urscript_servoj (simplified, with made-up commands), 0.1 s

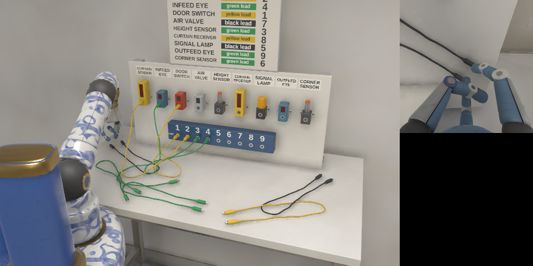R joints 10 60 27 51 -21 69 -33, 698 32 49, 7 7 -100, 72 68 9, 29, tips 0 28 102, 17 10 147, -17 10 146. Torso joints 509. Base. Camera -887 -382 781, 91 2 -41, 1 -100 -2
servoj([0.1699, 1.0420, 0.4660, 0.8986, -0.3631, 1.1991, -0.5679])
rq_move(204)
set_thumb([0.000, 0.028, 0.102])
set_index([0.017, 0.010, 0.147])
set_middle([-0.017, 0.010, 0.146])
set_torso([0.509])
set_base([0.000, 0.000, 0.0000])

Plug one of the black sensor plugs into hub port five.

servoj([0.2081, 1.0045, 0.4680, 1.0474, -0.3682, 1.0903, -0.5781])
rq_move(203)
set_thumb([0.000, 0.028, 0.103])
